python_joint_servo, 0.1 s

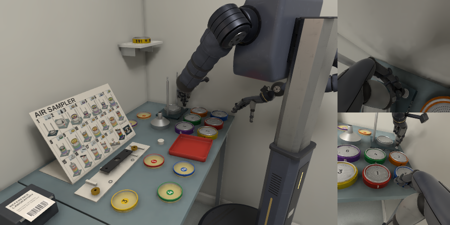R joints -59 13 -7 132 15 -25 12, 213 -142 87, 12 37 -92, 99 -2 12, 96, tips 15 -12 123, 21 106 124, 4 106 125, -13 107 122, -28 104 102. L joints 43 -3 -66 57 2 -57 59, 605 -79 64, 8 1 -100, -99 13 -8, 1, tips 15 -38 124, 23 -53 125, 6 -55 125, -10 -43 56, -22 -41 51. Torso joints 844. Camera -404 827 572, 73 -56 -40, -61 -79 -1
right.servo_j([-1.024, 0.228, -0.118, 2.309, 0.254, -0.441, 0.212])
right.gripper.move(0.096)
right.move_thumb(0.015, -0.012, 0.123)
right.move_index(0.021, 0.106, 0.124)
right.move_middle(0.004, 0.106, 0.125)
right.move_ring(-0.013, 0.107, 0.122)
right.move_little(-0.028, 0.104, 0.102)
left.servo_j([0.742, -0.058, -1.158, 1.002, 0.027, -0.995, 1.034])
left.gripper.move(0.001)
left.move_thumb(0.015, -0.038, 0.124)
left.move_index(0.023, -0.053, 0.125)
left.move_middle(0.006, -0.055, 0.125)
left.move_ring(-0.010, -0.043, 0.056)
left.move_little(-0.022, -0.041, 0.051)
torso.move(0.844)

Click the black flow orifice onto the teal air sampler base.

right.servo_j([-1.024, 0.227, -0.119, 2.307, 0.254, -0.440, 0.212])
left.servo_j([0.760, -0.058, -1.198, 0.977, 0.051, -0.983, 1.070])
left.gripper.move(0.000)
left.move_thumb(0.014, -0.046, 0.121)
left.move_index(0.023, -0.050, 0.124)
left.move_middle(0.006, -0.048, 0.122)
left.move_little(-0.021, -0.041, 0.051)
